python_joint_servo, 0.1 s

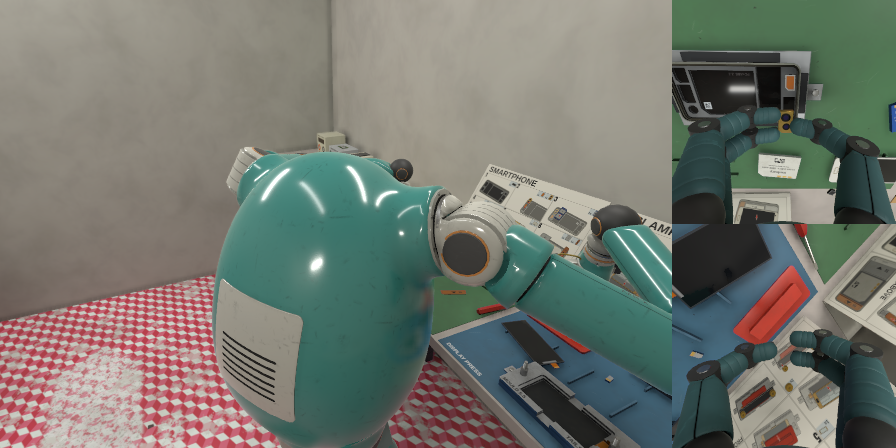R joints 6 69 11 128 68 -85 13, 387 -385 114, 38 9 -92, 86 33 39, 12, tips 0 -16 130, 12 14 131, -12 14 131. L joints 77 43 -64 87 -103 89 116, 506 132 53, 0 0 -100, 53 85 0, 9, tips 0 15 130, 12 -11 131, -12 -11 130. Torso joints 471. Base. Camera -498 -380 626, 72 55 -42, 60 -80 -2
right.servo_j([0.102, 1.212, 0.190, 2.232, 1.185, -1.481, 0.234])
right.gripper.move(0.012)
right.move_thumb(0.000, -0.016, 0.130)
right.move_index(0.012, 0.014, 0.131)
right.move_middle(-0.012, 0.014, 0.131)
left.servo_j([1.339, 0.757, -1.113, 1.527, -1.806, 1.556, 2.018])
left.gripper.move(0.009)
left.move_thumb(0.000, 0.015, 0.130)
left.move_index(0.012, -0.011, 0.131)
left.move_middle(-0.012, -0.011, 0.130)
torso.move(0.471)
base.move(0.000, 0.000, 0.000)

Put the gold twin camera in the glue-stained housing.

right.servo_j([0.100, 1.211, 0.191, 2.232, 1.186, -1.480, 0.233])
right.move_thumb(0.000, -0.015, 0.130)
left.servo_j([1.324, 0.746, -1.122, 1.514, -1.822, 1.537, 2.016])
left.gripper.move(0.000)
left.move_thumb(0.000, 0.013, 0.129)
left.move_index(0.012, -0.010, 0.130)
left.move_middle(-0.012, -0.009, 0.129)
